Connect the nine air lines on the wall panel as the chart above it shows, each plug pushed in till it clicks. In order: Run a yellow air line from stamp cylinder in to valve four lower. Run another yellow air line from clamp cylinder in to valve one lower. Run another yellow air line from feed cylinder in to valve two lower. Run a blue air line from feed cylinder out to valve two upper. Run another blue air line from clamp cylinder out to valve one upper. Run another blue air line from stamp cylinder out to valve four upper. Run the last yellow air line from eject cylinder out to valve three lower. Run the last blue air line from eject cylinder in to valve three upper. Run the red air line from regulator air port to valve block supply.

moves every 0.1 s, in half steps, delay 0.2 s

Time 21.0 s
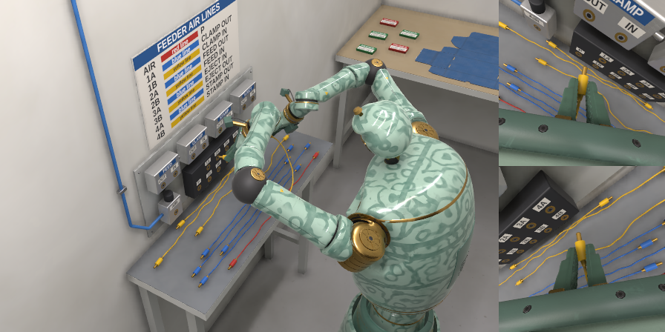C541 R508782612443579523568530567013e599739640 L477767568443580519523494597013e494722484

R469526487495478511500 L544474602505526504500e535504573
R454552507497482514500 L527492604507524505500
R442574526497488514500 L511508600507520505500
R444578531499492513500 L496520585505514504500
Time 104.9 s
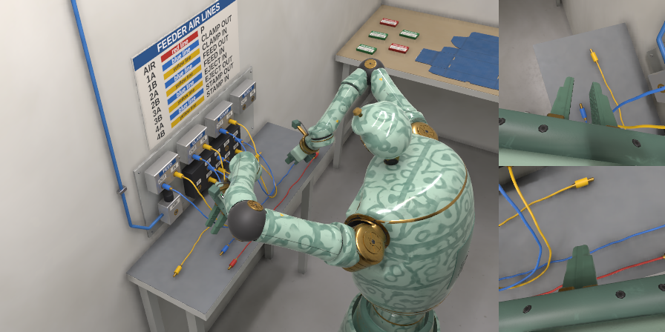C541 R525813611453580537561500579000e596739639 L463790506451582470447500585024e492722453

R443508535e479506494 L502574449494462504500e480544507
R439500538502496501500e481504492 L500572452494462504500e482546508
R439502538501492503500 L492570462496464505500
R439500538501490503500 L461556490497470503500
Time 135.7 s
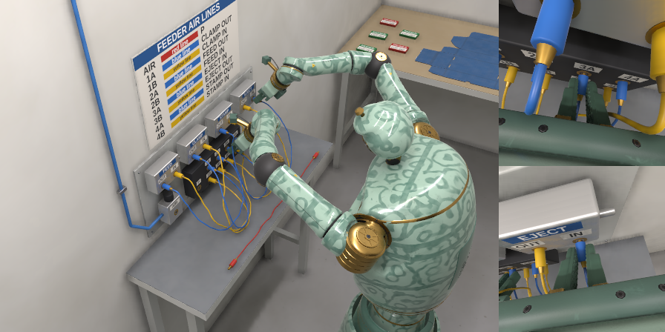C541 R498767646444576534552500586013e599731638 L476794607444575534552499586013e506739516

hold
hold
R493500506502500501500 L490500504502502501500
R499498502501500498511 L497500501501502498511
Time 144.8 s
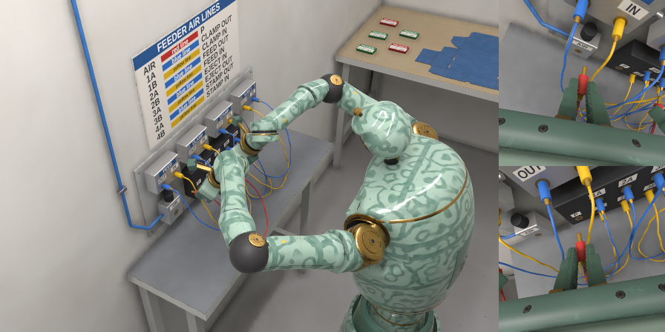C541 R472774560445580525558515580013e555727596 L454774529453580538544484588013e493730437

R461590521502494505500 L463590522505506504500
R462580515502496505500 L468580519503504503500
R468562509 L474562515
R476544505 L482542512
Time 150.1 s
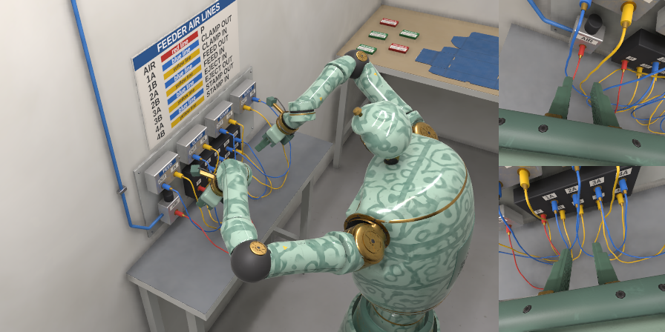C541 R502766579443578525550508586030e578718619 L458774524452579538548488587027e494730432

R580482574505494498500 L532462459496508505503
R580482574505494498500 L533464457495508507500
R580480574504496500504 L532466455495510507504
R580480574504496500500 L532468455495510507500
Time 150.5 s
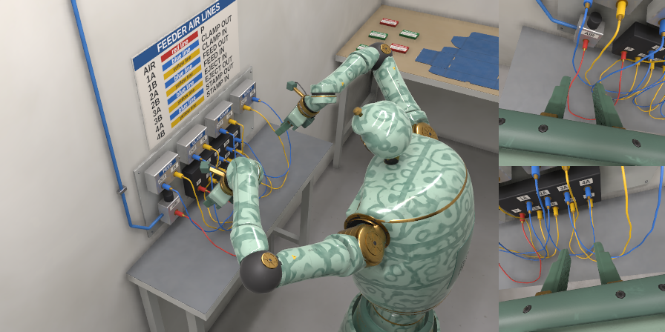C541 R519762595442578525546505589034e599719632 L465765516451579538553491585033e499729424

R578482573505494498500 L531470456497510507500e520524463
R579482571505494498500 L527472459498510506500e515530467
R576484568505496498500 L521476465496508505503e511526474
R560486555504496500500 L517482475496506505500e506518485
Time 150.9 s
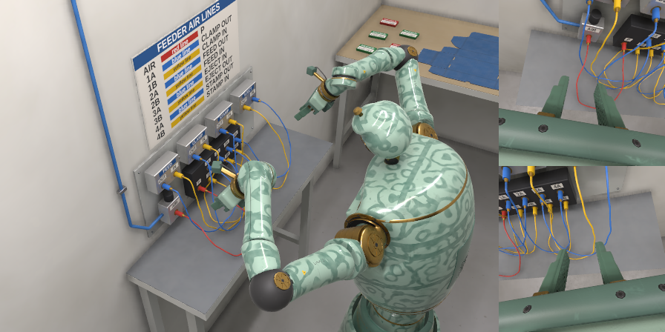C541 R535758611441577525542502591038e622726639 L472759507450577540559497580037e504733415

R540490540503496499503 L511488483
R521496522
R508498507
L501500498
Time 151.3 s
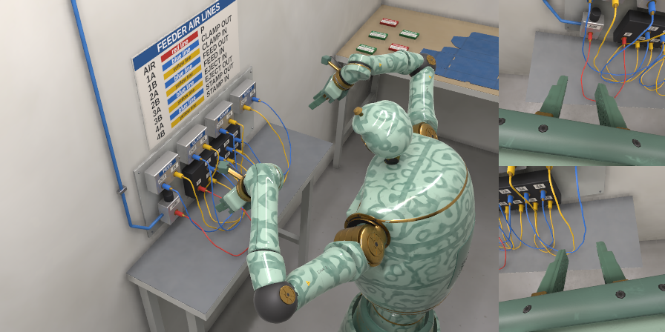C541 R547755621441577525539500592041e639735641 L475755502450576540562499578040e506737411

hold
hold
hold
hold
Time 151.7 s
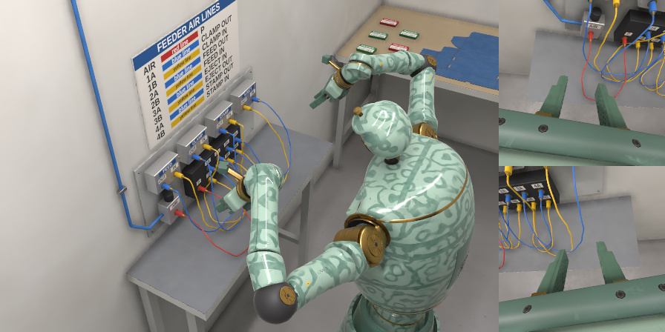C541 R547755622441577525539500592041e640736640 L475755502450577540562499578040e507737410

hold
hold
hold
hold
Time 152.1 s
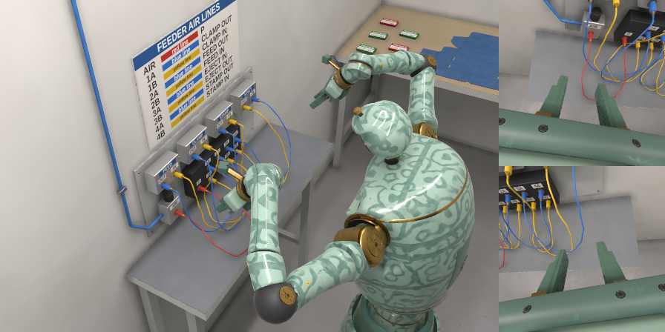C541 R547755622441577525539500592041e640736640 L475755502450577540562499578040e507737411

hold
hold
hold
hold
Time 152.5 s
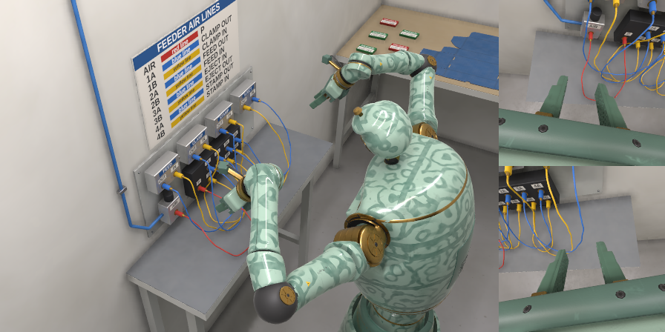C541 R547755622441577525539500592041e640736640 L475755502450577540562499578040e507737411

done
